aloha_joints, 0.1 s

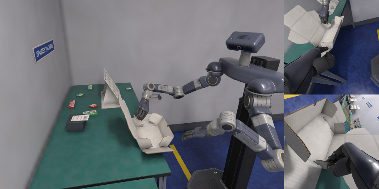R joints 36 60 -54 68 76 -72 -77, 627 -174 893, 40 -2 -92, 10 99 3, 0, tips 15 37 124, 23 49 125, 4 52 125, -12 53 121, -27 49 109. L joints 73 53 -59 109 85 -97 -24, 395 244 945, -10 -9 -99, -62 79 -1, 40, tips 32 -83 87, 25 -132 109, 4 -144 110, -17 -137 103, -38 -121 88. Torso joints 532. Base. Camera 863 977 1552, -19 -91 -38, -98 20 1
[1.274, 0.927, -1.032, 1.907, 1.483, -1.688, -0.417, 0.42, 0.032, -0.083, 0.087, 0.025, -0.132, 0.109, 0.004, -0.144, 0.110, -0.017, -0.137, 0.103, -0.038, -0.121, 0.088, 0.637, 1.042, -0.950, 1.185, 1.330, -1.263, -1.344, 0.00, 0.015, 0.037, 0.124, 0.023, 0.049, 0.125, 0.004, 0.052, 0.125, -0.012, 0.053, 0.121, -0.027, 0.049, 0.109, 0.532, 0.000, 0.000, 0.000]

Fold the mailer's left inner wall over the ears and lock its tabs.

[1.307, 0.877, -1.053, 1.891, 1.465, -1.681, -0.456, 0.46, 0.037, -0.083, 0.086, 0.026, -0.138, 0.103, 0.004, -0.149, 0.105, -0.017, -0.141, 0.101, -0.038, -0.123, 0.085, 0.633, 1.042, -0.951, 1.178, 1.330, -1.262, -1.347, 0.00, 0.019, 0.056, 0.117, 0.020, 0.032, 0.116, 0.004, 0.051, 0.124, -0.012, 0.052, 0.120, -0.028, 0.050, 0.109, 0.531, 0.000, 0.000, 0.000]
